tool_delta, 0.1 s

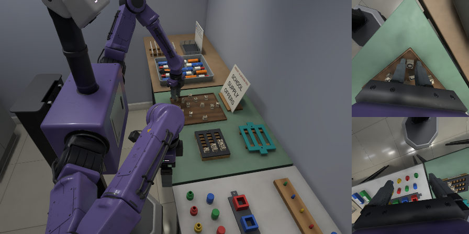R -22 583 388, 0 100 0, -3 0 100, 94. L 6 778 1006, 0 100 0, 64 0 77, 27. Base. Camera 819, 1 69 73, 100 -1 0

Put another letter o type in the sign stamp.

R500500500 L500500514500500499500 B500500500
